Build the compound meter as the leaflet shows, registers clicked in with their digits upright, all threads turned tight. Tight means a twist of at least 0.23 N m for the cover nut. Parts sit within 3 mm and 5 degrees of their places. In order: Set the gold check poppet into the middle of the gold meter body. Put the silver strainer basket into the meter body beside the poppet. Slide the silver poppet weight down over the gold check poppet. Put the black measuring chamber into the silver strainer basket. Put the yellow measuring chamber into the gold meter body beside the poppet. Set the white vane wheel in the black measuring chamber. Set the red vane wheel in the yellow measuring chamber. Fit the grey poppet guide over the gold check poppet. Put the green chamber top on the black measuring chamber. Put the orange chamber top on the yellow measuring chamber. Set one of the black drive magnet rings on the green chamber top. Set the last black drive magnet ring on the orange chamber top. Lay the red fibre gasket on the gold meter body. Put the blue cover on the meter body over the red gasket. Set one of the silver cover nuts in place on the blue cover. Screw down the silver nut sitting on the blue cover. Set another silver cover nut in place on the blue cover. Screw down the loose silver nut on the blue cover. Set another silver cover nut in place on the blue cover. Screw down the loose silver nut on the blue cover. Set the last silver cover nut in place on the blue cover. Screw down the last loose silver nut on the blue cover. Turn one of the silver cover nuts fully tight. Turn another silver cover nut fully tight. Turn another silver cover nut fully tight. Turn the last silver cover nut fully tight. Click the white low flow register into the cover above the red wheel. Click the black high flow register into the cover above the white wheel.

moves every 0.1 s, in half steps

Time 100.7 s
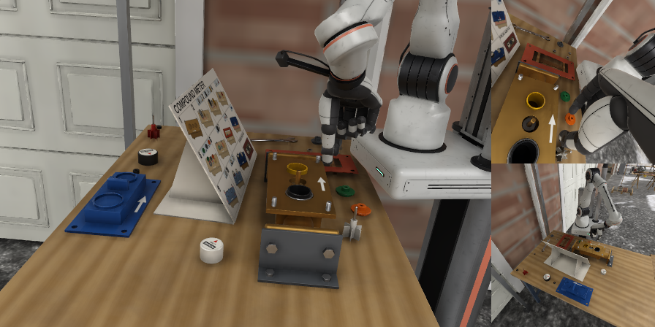C523 R552583466500600500542500591021t522535677i522592679m509562606r486557593l470555585e599463499

R520504484500490500500t500512500i500494500
R518504484498490500500t500502499i500495499m500500499
R516506484498490500500t500506498i501490497m500500496r500501497l500501497
R518508484500488498500t500500499i500499500m500501500r500500501l501500500
R518510484500488498500t500507499i500496499m500500499r500500499l500500499
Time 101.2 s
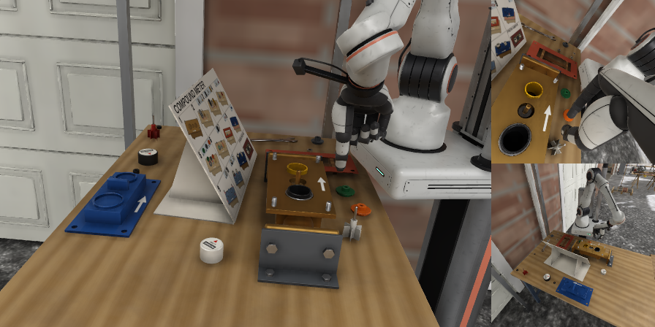C523 R557585461500600501533499595005t522545676i523582677m509562603r486557592l470556583e600463497

R516510484498490500500t501511498i501493498m500500496r500501497l501500497
R516510484498490500500t501515496i502487495r500500496
R516512486500490500500t499495501i499506501m500500502r500500502l500500502
R516512486500490500500t499492503i498512503m500500503r500500503l500500503
R512512490498492500500m500500503r500500503
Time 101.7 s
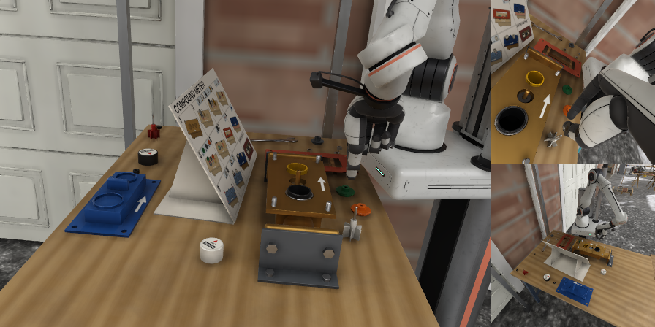C523 R561589456499600501523499597002t521549675i523582677m509562604r486557593l469556583e601464494

R510516494498494498500m500500502r500500501l501500501
R508516496500494498500
R508516494500494500500
R506516494498494500500
R506516496498494500500
